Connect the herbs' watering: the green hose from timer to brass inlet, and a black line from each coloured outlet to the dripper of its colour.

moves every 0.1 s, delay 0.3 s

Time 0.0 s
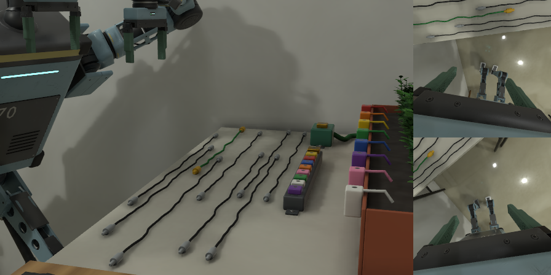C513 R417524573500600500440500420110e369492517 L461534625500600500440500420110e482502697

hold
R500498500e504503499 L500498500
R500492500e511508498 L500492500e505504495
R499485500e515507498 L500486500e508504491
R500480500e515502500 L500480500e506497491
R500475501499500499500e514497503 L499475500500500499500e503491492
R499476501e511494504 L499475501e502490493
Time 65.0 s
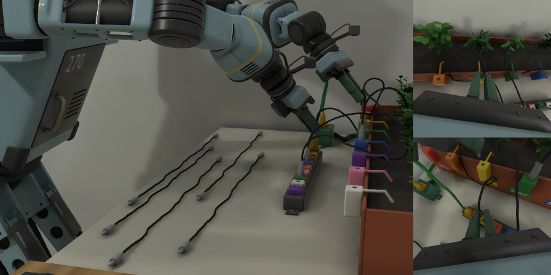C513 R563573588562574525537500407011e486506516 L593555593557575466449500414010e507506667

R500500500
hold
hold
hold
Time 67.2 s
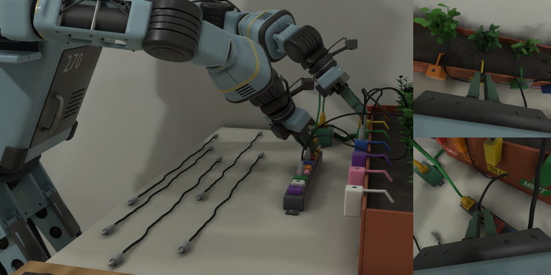C513 R562582588556572542558502419011e485510515 L593562592567572481472501404011e507510660

R500509500499517504500 L501522500501516504500
R500508500500511503500 L501521500502503504500e500504496
R501508500500504503500 L501519500502489504500e501500486
L501520500502482503500
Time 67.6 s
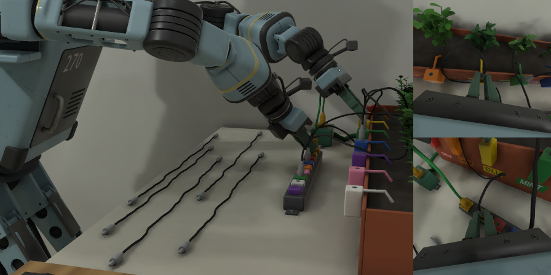C513 R562582588563572529540501409011e486511516 L593563592561572467453500412011e507512665

L501520500501484503500
L501519500501497504500
L501520500502510504500
L501520500502517504500
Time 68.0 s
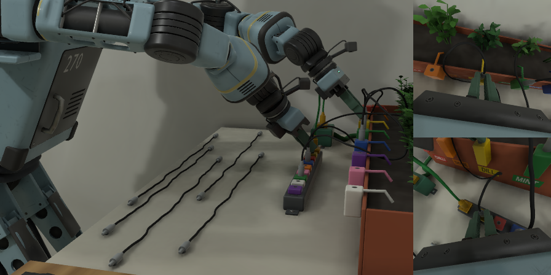C513 R563582588564572527537502407011e486512517 L593563592567572480471500404010e508510661

L500519500502516504500
L500519500502504504500
L500518500502492503500
L500513500502498503500e500499494
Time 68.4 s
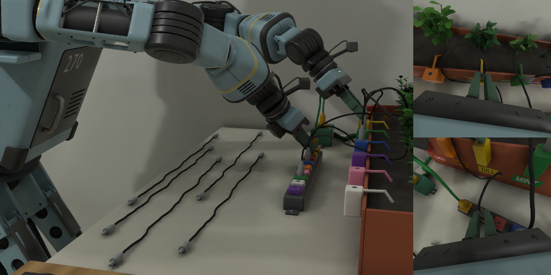C513 R563582588563572527537502407011e486512517 L593563592561572468454500411011e507511665

R500507500 L500508500502510504500
R500503500 L500502500501510503500
R500499500 L499498500501504502500
R500498499 L499497500
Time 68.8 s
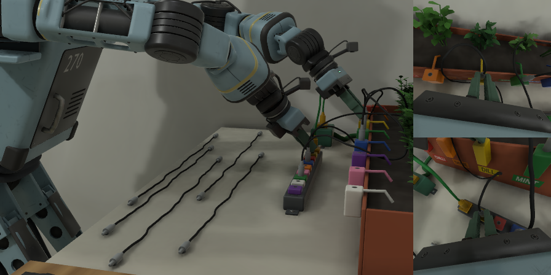C513 R563582588563573527537502407011e486511517 L593563592560573468453500412011e507510664

hold
hold
R500498500500500500513 L499497501500500500513
hold
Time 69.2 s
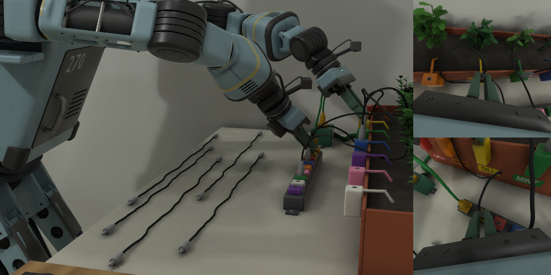C513 R563582588562574527537503407011e486511517 L593563592558574466450500414011e507510665

R499499500
hold
R498499499 L501499500
R495493497 L503489499
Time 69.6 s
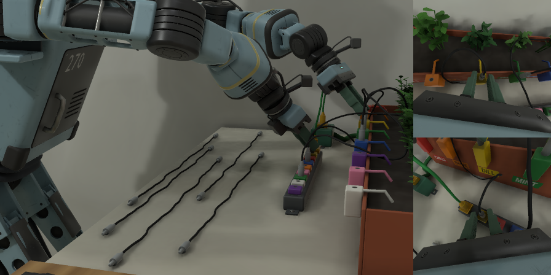C513 R563581588562574527537503407024e486510517 L593562592558574466450500414024e507509665

R490486492 L504476498
R485480487e496482480 L506466497
R480478481498498503500e494473477 L506456498
R475479474496495508500 L504448498
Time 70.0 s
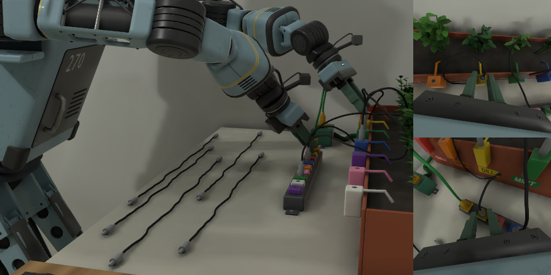C513 R560578586562574527537502407024e485508513 L594556592558574466450500414024e507507665

R472482468494492513500 L497445501501501501500e498470500
R471484465492490516500 L487448503501502502500e497469508
R471487464490488517500 L480459506504507506500
R470490463490488517500 L476479506509514513500
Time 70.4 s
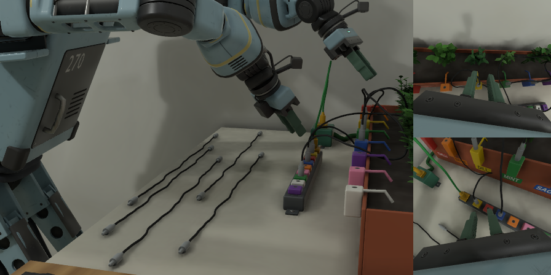C513 R550569576552581526543502410024e481495502 L595534591557575466449500414024e507496663

R471491461490489516500 L474491506512519516500
R472493459490490515500 L470497506514521517500
R473494458489490515500 L468499509516520516500
R473495458489490514500e489491487 L465501510517520514500
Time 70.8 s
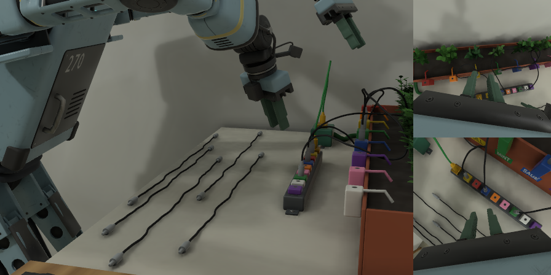C513 R537563559527594520557501418024e475487492 L585522594538586467434500425024e506488662

R473497457489490513500e489491488 L462504512518520513500
R474498456488490512500e489493488 L461506513519520511500
R475500456488490512500e490495489 L461509513520520510500
R474502456487490512500e491496490 L461512514521520509500
